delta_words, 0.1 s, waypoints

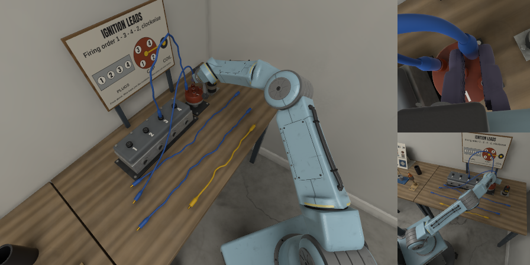R -59 543 754, -44 64 63, 82 0 57, 14. Base. Camera 711, -5 79 61, 100 6 0

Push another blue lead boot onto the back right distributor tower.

R left 7 down 1 away 2 tipaway 5 tipleft 3 close 14 B500500500
